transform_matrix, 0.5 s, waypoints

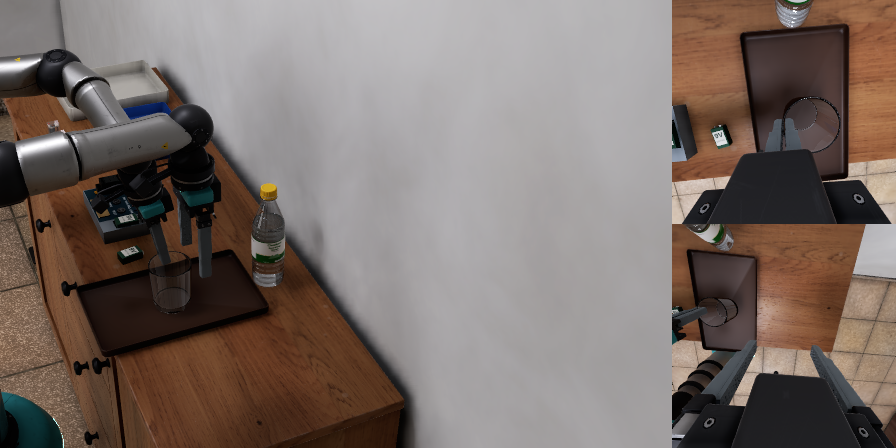R 390 -396 260, 0 0 -100, 0 -100 0, 80. L 402 -163 89, 17 -5 -98, 0 -100 5, 4. Camera 19 -1542 1160, 39 72 -57, 89 -45 5
right matrix: 1.000 0.000 0.000 0.390 0.000 -1.000 0.000 -0.396 0.000 0.000 -1.000 0.260; gripper: 0.080
left matrix: 0.985 -0.001 0.170 0.402 0.007 -0.999 -0.049 -0.163 0.170 0.049 -0.984 0.089; gripper: 0.004

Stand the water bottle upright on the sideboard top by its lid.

right matrix: 1.000 0.000 0.000 0.389 0.000 -1.000 0.000 -0.395 0.000 0.000 -1.000 0.259
left gripper: 0.026
